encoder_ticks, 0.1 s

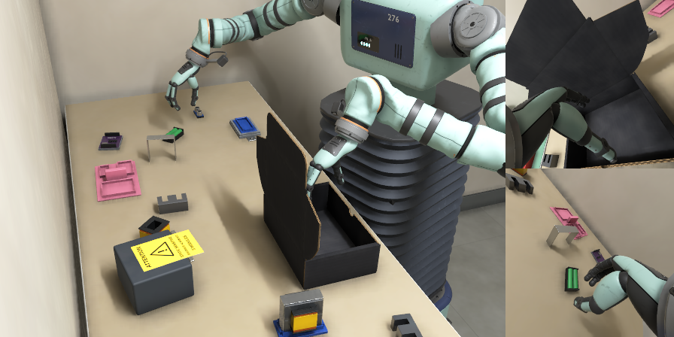R joints 3 62 3 125 70 -94 74, 419 -390 888, -3 4 -100, 97 -26 -4, 32, tips 13 17 104, 18 61 105, 3 61 105. L joints 46 53 -38 125 71 -110 97, 479 183 921, 0 0 -100, -100 0 0, 81, tips 13 10 103, 18 -89 104, 3 -89 105. Torso joints 239. Base. Camera 1193 813 1542, -55 -65 -52, -76 65 -1
2084,2753,2081,3474,2842,977,2894,32,13,17,104,18,61,105,3,61,105,2568,2647,1619,3465,2860,793,3153,81,13,10,103,18,-89,104,3,-89,105,239,0,0,2048

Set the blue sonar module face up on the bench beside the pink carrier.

1954,2761,2186,3500,2852,1014,2870,32,13,17,104,18,61,105,3,61,105,2568,2646,1619,3464,2860,793,3153,81,13,10,103,18,-89,104,3,-89,105,238,0,0,2048
